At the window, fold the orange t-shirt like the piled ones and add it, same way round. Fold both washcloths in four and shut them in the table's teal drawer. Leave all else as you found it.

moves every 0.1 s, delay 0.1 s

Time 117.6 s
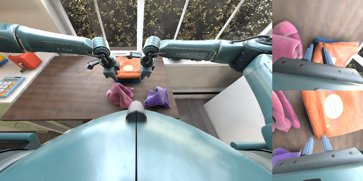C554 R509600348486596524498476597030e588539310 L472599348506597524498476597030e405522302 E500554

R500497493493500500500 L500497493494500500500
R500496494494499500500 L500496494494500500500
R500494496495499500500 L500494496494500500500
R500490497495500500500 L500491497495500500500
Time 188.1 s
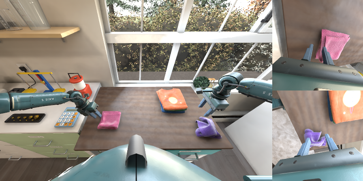C543 R598612326500600500499500600050e633540261 L436639335532595500595468497034e384547282 E500543

L496482500500499507500
L497479500500500506500
L498478500499500506503
L499479500499500506500
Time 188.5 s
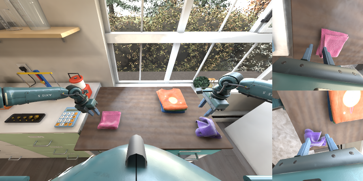C543 R598612326500600500499500600050e633540261 L435632335523597501597478497037e383542282 E500543

L500480500500500504500
L501480500500500503500
L502480501500500503500
L503479501500501503500e503487503
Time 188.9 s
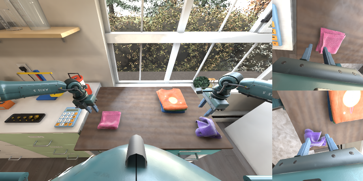C543 R598612326500600500499500600050e633540261 L435621335516599500599484498037e383536282 E500543

L504478500500501503504
L505477500500500504500
L504479500
L503486500500500502500
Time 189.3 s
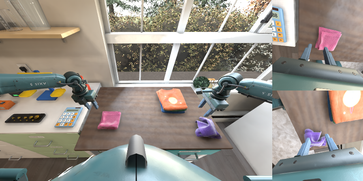C543 R598612326500600500499500600050e633540261 L437612335511599500599489497041e384531282 E500543

hold
hold
hold
L500500500
R501501500500501500496
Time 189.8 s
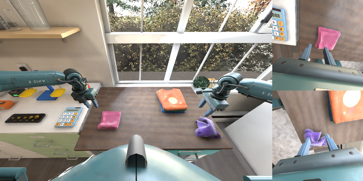C543 R598612326500600500499500600050e633540261 L437611335510600500599490497041e384531282 E500543

R507512501500505500500
R514525501500510500496
R516531501500512500500
R515530501500513500497
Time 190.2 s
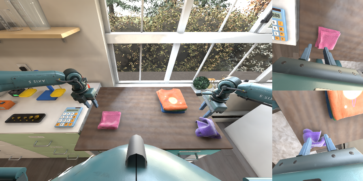C543 R603621326500600500512500599043e633542261 L437611335510599500599490497041e384531282 E500543

R513527501500513500500
R512526501500512500497
R509524501500512500500
R506523500500512500500
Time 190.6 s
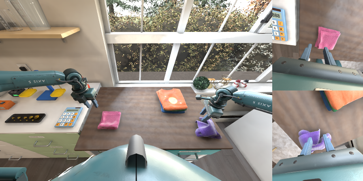C543 R608632327500600499530501595037e632545262 L437611335510599500599490497041e384531282 E500543

R503521500501508500500
R501519500
R500518500
R500517500
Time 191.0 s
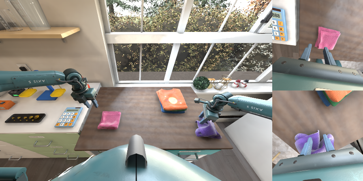C543 R609641326500600500537500593037e631548265 L437611335510599500599490497041e384531282 E500543

R500516501
R500515500
R500513500
R500511500
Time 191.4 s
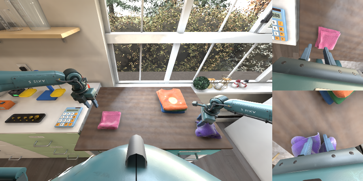C543 R609648327500600500537500593037e630550267 L437611335510599500599490497041e384531282 E500543

R500507500e498499506
Re499498504
hold
hold
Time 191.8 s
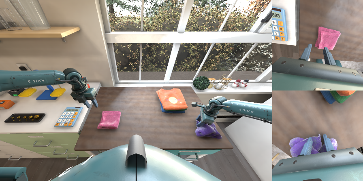C543 R609648327500600500537500593037e629549268 L437610335510599500599490497041e384531282 E500543

hold
R500502499500500500495
R500502498500500500489
R500502497
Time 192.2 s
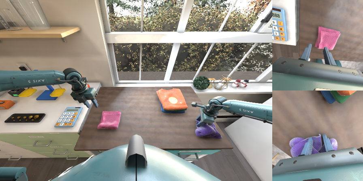C543 R609648327500600500537500593030e629549268 L437610335510599500599490497041e384531282 E500543

R500501498500500499495
R500502497
R500502498500500500494
R500502497
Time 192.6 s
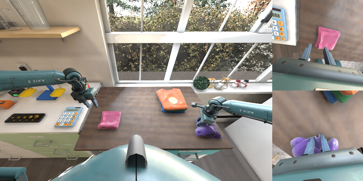C543 R609648326500600500537500593018e629549268 L437610335510599500599490497041e384531282 E500543

R500501497500500500495
R500502497
R500502497500500500495
R499502497
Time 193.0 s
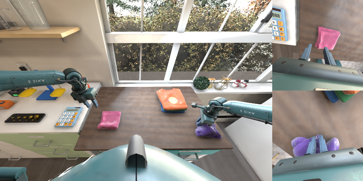C543 R608648325500600500537499593009e630549267 L437610335510599500599490497041e384531282 E500543

R500502497
R500502497
hold
hold
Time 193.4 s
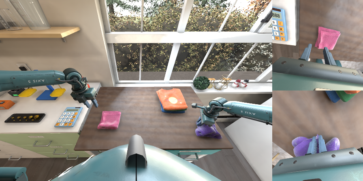C543 R608648325500600501537499593009e630549267 L437610335510599500599490497041e384531282 E500543

R500502498499500500495
R500502498499500500495
R500502499
hold
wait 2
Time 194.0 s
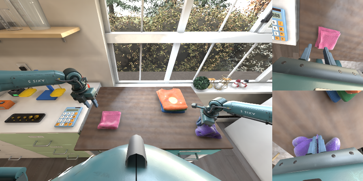C543 R608648324500600500537500593007e630549267 L437610335510599500599490497041e384531282 E500543

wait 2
R502492499
R503482499
R502476499
R501473499
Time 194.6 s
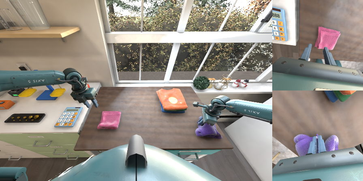C543 R609642324500600500537500593006e631547264 L437610335510599500599490497041e384531282 E500543

R501472499
R500471499
R499469499501500502500
R498467498503500503500
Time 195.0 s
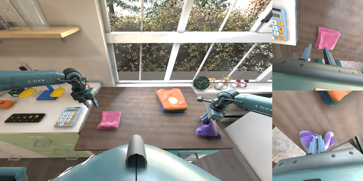C543 R609629323499600501537500593006e634543258 L437610335510599500599490497041e384531282 E500543

R497464497503500503500
R496462496503500503500
R495461495503500503500
R494461494503500503500
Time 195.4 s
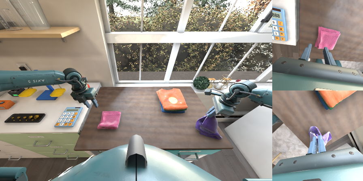C543 R607613322495600506537497593006e636540249 L437610335510599500599490497041e384531282 E500543

R493460495503500503500
R492461496503500503500
R491462497503501503500
R490463498502501503500
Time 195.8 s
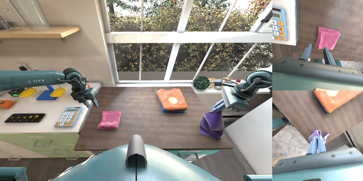C543 R604598320491599510537494593006e637539244 L437610335510599500599490497041e384531282 E500543

R488463500501500502500
R484464501
R478463502
R473462503
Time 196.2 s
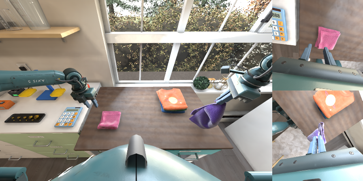C543 R597579320488599512538493592006e636537247 L437610335510599500599490497041e384531282 E500543

R469463504e494486524
R466464504
R463466505
R462471505
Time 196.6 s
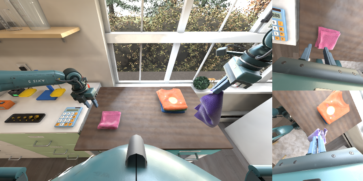C543 R582564322489599512538493592006e633531258 L437611335510600500599490497041e384531282 E500543

R463476506
R463480506
R464484506e484483526
R465488506
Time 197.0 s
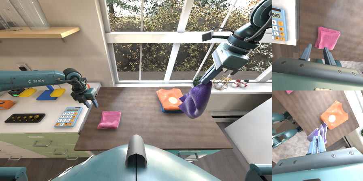C543 R566554325489599512538493592006e627524271 L437611335510600500599490497041e384531282 E500543

R464489507
R463490508500500501500
R463490508
R463491509
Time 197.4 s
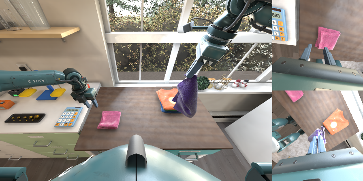C543 R550550328488599512538494592006e618518282 L437610335510600500599490497041e384531282 E500543

R462492509
R461493510e471486522
R459494511e469486521
R459496511e467489520
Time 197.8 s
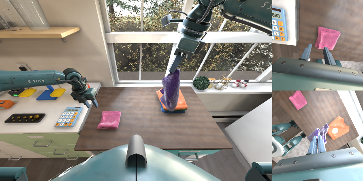C543 R533547332488599512538494592006e605513293 L437610335510600500599490497041e384531282 E500543

R459497511e465491519
R461498511
R476499507
R492500502
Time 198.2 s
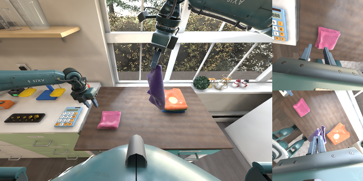C543 R518546336489599512538493592006e592509299 L437610335510599500599490497041e384530282 E500543

hold
hold
hold
hold
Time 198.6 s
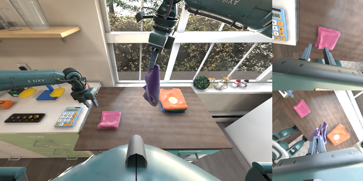C543 R517546336488599512538493592006e591509299 L437610335510599500599490497041e384530282 E500543

hold
hold
hold
hold
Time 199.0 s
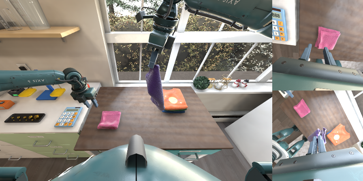C543 R517546336488599512538493592006e591509299 L437610335510599500599490497041e384531282 E500543

hold
hold
hold
hold
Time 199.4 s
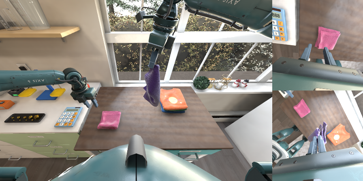C543 R517546336488599512538493592006e591509299 L437610335510599500599490497041e384531282 E500543

hold
hold
hold
hold
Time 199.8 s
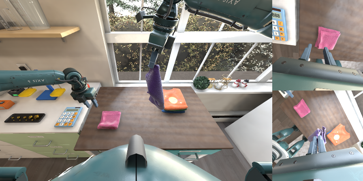C543 R517546336488599512538493592006e591509299 L437610335510599500599490497041e384531282 E500543

hold
hold
hold
hold
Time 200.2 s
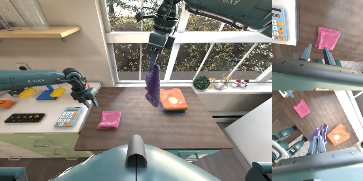C543 R517546336488599512538493592006e591509299 L437610335510599500599490497041e384531282 E500543

hold
hold
hold
hold
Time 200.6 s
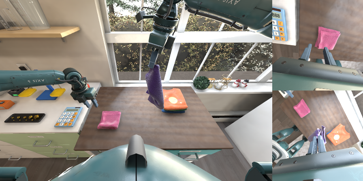C543 R517546336488599512538493592006e591509299 L437610335510599500599490497041e384531282 E500543

hold
hold
hold
hold
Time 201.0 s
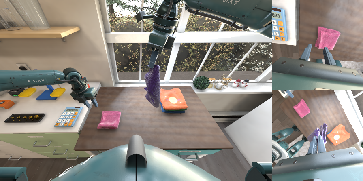C543 R517546336488599512538493592006e591509299 L437610335510599500599490497041e384531282 E500543

hold
hold
hold
hold
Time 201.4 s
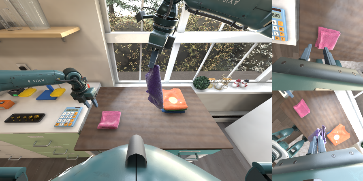C543 R517546336488599512538493592006e591509299 L437610335510599500599490497041e384531282 E500543

hold
hold
hold
hold
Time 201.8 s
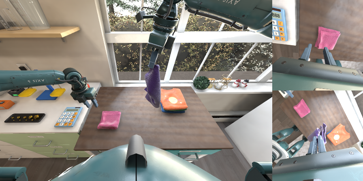C543 R517546336488599512538493592006e591509299 L437610335510599500599490497041e384531282 E500543

hold
hold
hold
hold
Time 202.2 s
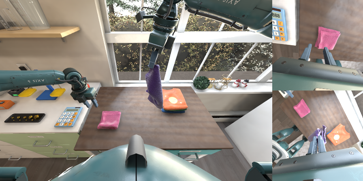C543 R517546336488599512538493592006e591509299 L437610335510599500599490497041e384531282 E500543

hold
hold
hold
hold
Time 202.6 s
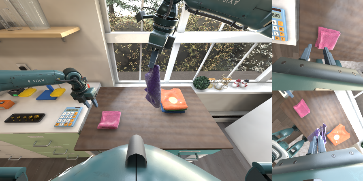C543 R517546336488599512538493592006e591509299 L437610335510599500599490497041e384531282 E500543

hold
hold
hold
hold
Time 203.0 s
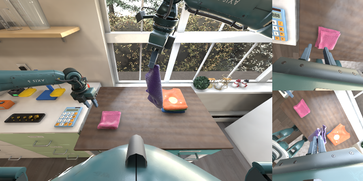C543 R517546336488599512538493592006e591509299 L437610335510599500599490497041e384531282 E500543

hold
hold
hold
hold
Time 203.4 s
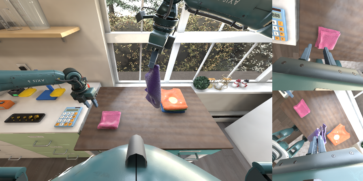C543 R517546336488599512538493592006e591509299 L437610335510599500599490497041e384531282 E500543

hold
hold
R499500500500497500500 L506492503504504497500
R498500500501494499500 L512485506509509494500
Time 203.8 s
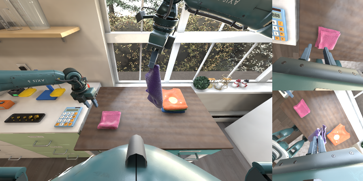C543 R517546336488599512538493592006e591509299 L437610335510599501599490496041e384530282 E500543

R497499500501492499500 L514482507512511493500
R496499500501491499500 L514482507512511493500
R495500500501490499500 L515483507511511493500e495496492
R495501500502490499500 L515484507511511493500
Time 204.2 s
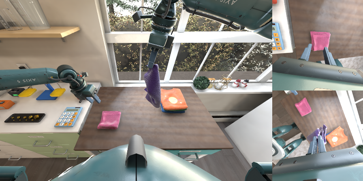C543 R516546336488599512524491597006e590510300 L444601338523596516595481476041e381530277 E500543

R495500500502490499500 L515485506511511493500
R496500499501490498500 L516486505511510493500
R496500499501490498500 L516487505511510493500
R496500500501490499500 L516488505511511493500
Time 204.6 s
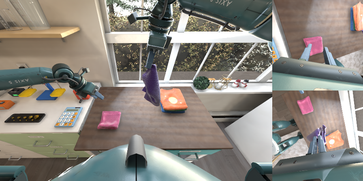C543 R514546336489599512509489599006e588510301 L451595341536589527588478458041e379530274 E500543

R496500500501491499500 L516489504511511493500
R497500500501493499500 L517490503511510493500
L517491503511510494500
L517492503510510494497
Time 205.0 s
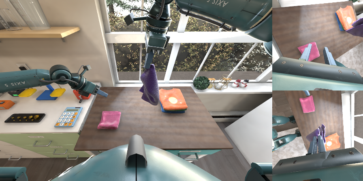C543 R513546336489599512499488599006e587511302 L458591342549580535578478441041e378532273 E500543

L517493502510509494500
L517493502510509494497
L517493502509509494500
L517493502509509494500
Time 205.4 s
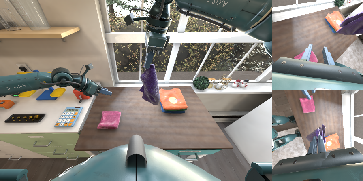C543 R513546336488599512499488599006e587511302 L465588343561570538566482428036e378535273 E500543

L518493502510509494500
L518494501510509494500
L518494501510510494500
L518495501509510494497
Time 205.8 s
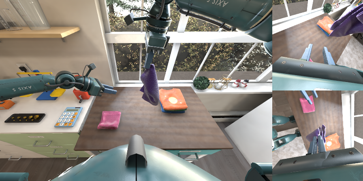C543 R513546336488599512500488599006e587511302 L473585344571559538554488417036e378538274 E500543

L519495501509509494500
R500500500500499500500 L519496501510509494497
L519496501510509494500
L517497500509509494500
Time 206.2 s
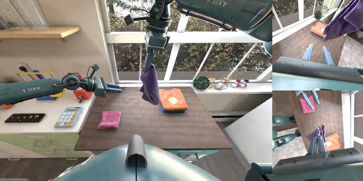C543 R513546336488599512499488599006e587511302 L480583344580548536543495410032e380542277 E500543

L510498500506505496500
hold
hold
hold
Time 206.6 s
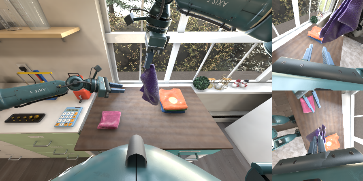C543 R513546336488599512499488599006e587511302 L484582345584542534537500407032e381548278 E500543

L500500500
hold
L507502502500502500500
L516505505500503499497
L521508508500504498500
L521508508501504498496
